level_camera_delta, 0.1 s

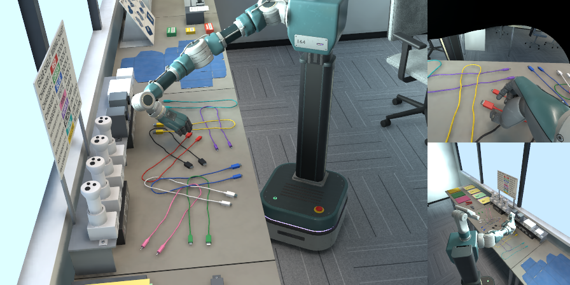R -177 1120 1722, 17 89 42, 92 0 -38, 17, tips 15 25 125, 15 69 125, 6 44 74, -10 40 66, -21 39 60. Base. Camera 1168, -3 57 82, 100 5 0

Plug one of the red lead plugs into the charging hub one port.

R500502500500500500501t500500500i500500500m500500500l500500500 B500500500
